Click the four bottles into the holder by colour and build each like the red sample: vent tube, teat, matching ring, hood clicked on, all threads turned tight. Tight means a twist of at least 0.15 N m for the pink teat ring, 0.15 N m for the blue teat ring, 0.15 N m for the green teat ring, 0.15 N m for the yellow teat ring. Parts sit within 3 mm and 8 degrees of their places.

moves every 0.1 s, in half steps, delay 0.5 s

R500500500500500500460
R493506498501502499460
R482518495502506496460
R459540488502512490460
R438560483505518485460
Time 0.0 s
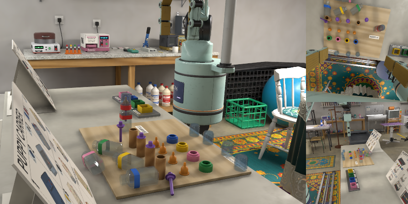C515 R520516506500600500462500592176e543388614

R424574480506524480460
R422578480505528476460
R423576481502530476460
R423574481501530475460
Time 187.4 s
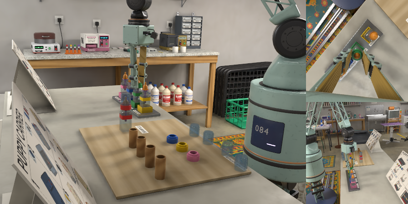C515 R486571602500600499445499416036e540383585

R500500500502568500500
R500500500502582500500
R500502498500584500500
R500502500500582500500
R500502500500582500500
R500502500500582500500
R500502500500584500500
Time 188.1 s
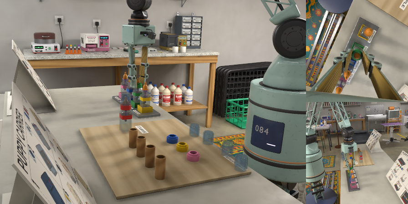C515 R486571602500600500417500444036e540382585

R500502500500584498500
R500502500500582498500
R500502498500582500500
R500502498500582500500
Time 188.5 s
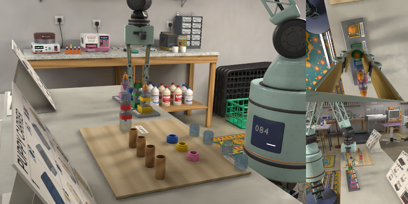C515 R486571602500600500401500511036e540382585

R500502500500582500500
R500502500500582500500
R500502500500582500500
R500502500500582498500
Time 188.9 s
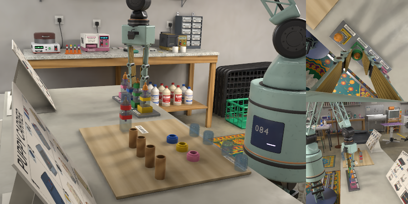C515 R486571602500600500426500567036e540383585

R500502500500582498500
R500502500500582500500
R500502498500582500500
R500502500500582500500
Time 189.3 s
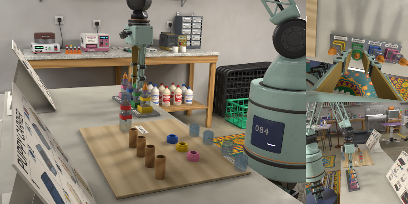C515 R486571602500600500471500596036e540383585

R500502500498582500500
R500502500498582500500
R500502500500582500500
R498502498500582500500
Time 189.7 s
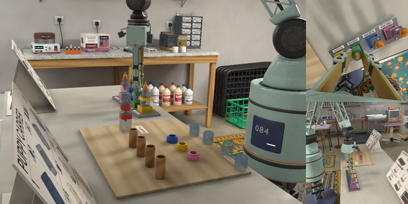C515 R486571602501600501539499592036e540383584

R500502500500582500500
R500502500500582500500
R500502500500582500500
R500502500500582500500
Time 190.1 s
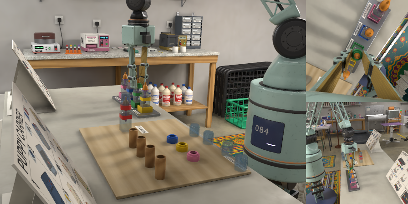C515 R486571602501600500581499558036e540383585

R500502500500582500500
R500502500500582500500
R500502500500582500500
R500502500500582500500
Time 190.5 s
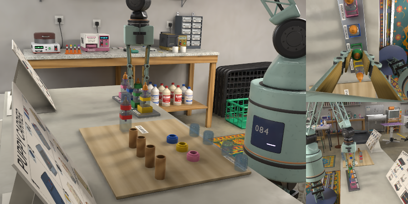C515 R486571602501600500600499500036e539383585

R500502500500582500500
R500502500500582500500
R500502500500582500500
R500502500500582500500
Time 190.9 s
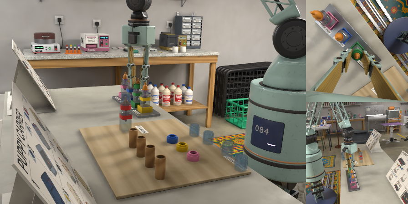C515 R486571602500600499577499436036e540383585

R500502500500582500500
R500502500500562500510
R500502500500530500500
hold
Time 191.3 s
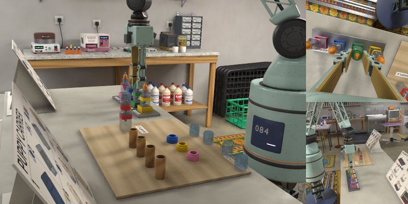C515 R486571602500600500533500406036e540383585

hold
hold
hold
R500500500500480500500
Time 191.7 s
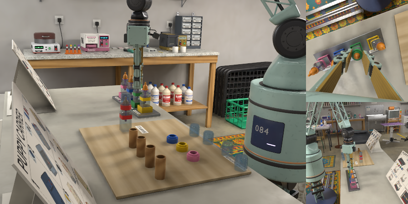C515 R486571602500600500489500401037e540383585

R500500500500448500500
R500500500500426500500
R500500500500418500500
R500500500500418500500
R500500500500416500500
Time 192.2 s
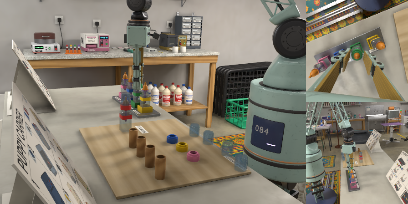C515 R486572602500600500491500400046e539383585

R500500500500418500500
R500500500500418500500
R500500500500418500500
R500500500500418500500
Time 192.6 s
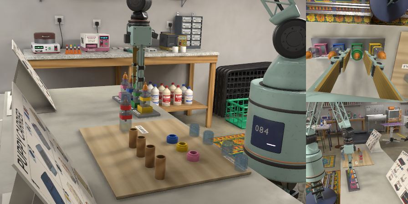C515 R486572602500600500551500414046e539383585

R500500500500418500500
R500500500500416500500
R500500500500416498500
R500500500500418498500
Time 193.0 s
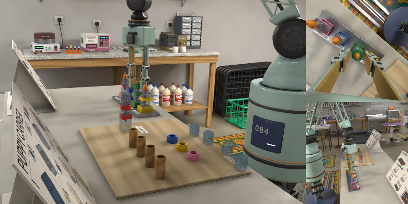C515 R486572602500600500591500459046e539383585

R500500500498420500500
R500498500498418500500
R500500500500418500500
R500500498500418500500
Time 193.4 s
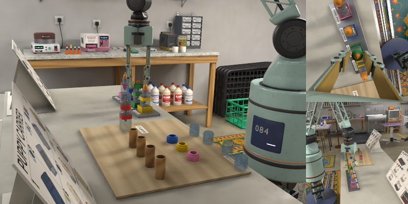C515 R486572602500600500598500521046e539383585

R500500500500418500500
R500500500500430500500
R500500500500462500500
hold
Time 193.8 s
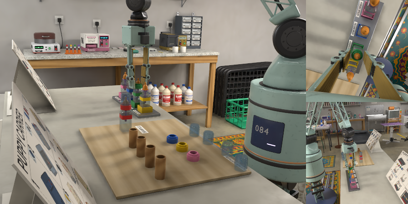C515 R486571602501600500573500568046e539383585

hold
R500500500500500500484
hold
hold
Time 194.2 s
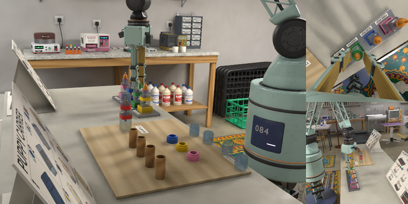C515 R486571602501600500527500596046e539383585

hold
hold
hold
R500500500500512500493
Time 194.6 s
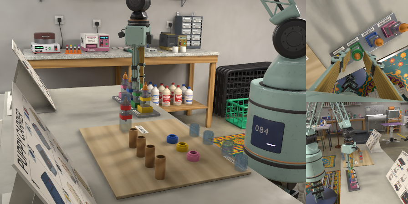C515 R486571602501600500526500597040e539383585

R500500500500540500504
R500502500500564500500
R500502500500574500500
R500502500500574500500
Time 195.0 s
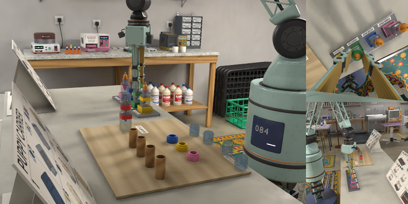C515 R486571602501600500526500597036e539383585

R500502500500574500500
R500502500500570500500
R500502500500560500500
R500502500500552500500
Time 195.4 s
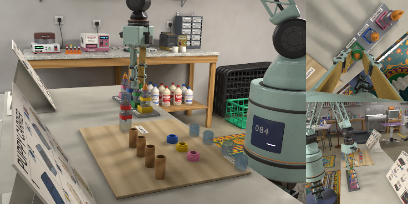C515 R486571602501600500562500578036e539383585

R500502500500550500500
R500502500500550500500
R500502500500550500500
R500502500500550498500
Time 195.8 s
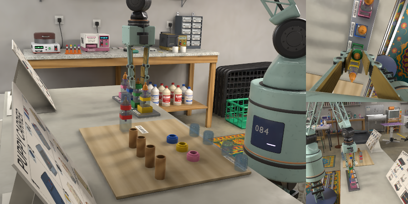C515 R486571602500600500594500533036e539383585

R500502500500552500500
R500502500500544500500
R500502500500524500500
hold
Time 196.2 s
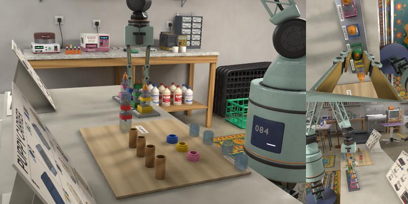C515 R486572602500600500600500502037e539383585

R500500500500502500500
hold
R500500500500500500500
R500500500500494500500
